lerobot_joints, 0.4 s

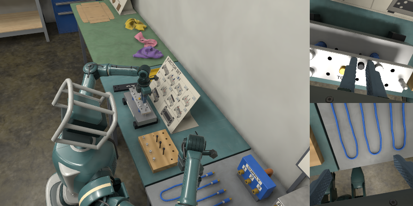R joints 123 55 -89 106 -63 111 -124, 384 -251 247, 0 0 -100, 0 -100 0, 110. L joints 119 66 -108 101 103 -97 33, 434 354 127, 0 -1 -100, -2 -100 1, 17. Torso joints 278. Base. Camera 15 -673 1140, 32 66 -68, 92 -39 5
{"right_j1.pos": 122.8, "right_j2.pos": 55.0, "right_j3.pos": -89.0, "right_j4.pos": 105.6, "right_j5.pos": -63.0, "right_j6.pos": 110.7, "right_j7.pos": -124.3, "right_grip.pos": 100, "left_j1.pos": 118.8, "left_j2.pos": 66.4, "left_j3.pos": -107.5, "left_j4.pos": 101.5, "left_j5.pos": 103.2, "left_j6.pos": -96.6, "left_j7.pos": 33.2, "left_grip.pos": 15, "t1.pos": 278.3, "forward.pos": 0.0, "left.pos": 0.0, "turn_left.pos": 0.0}

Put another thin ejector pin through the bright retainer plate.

{"right_j1.pos": 122.8, "right_j2.pos": 55.0, "right_j3.pos": -89.0, "right_j4.pos": 105.6, "right_j5.pos": -63.0, "right_j6.pos": 110.7, "right_j7.pos": -124.3, "right_grip.pos": 100, "left_j1.pos": 120.4, "left_j2.pos": 65.1, "left_j3.pos": -105.7, "left_j4.pos": 100.4, "left_j5.pos": 104.7, "left_j6.pos": -99.4, "left_j7.pos": 33.9, "left_grip.pos": 15, "t1.pos": 278.3, "forward.pos": 0.1, "left.pos": -0.1, "turn_left.pos": 0.0}
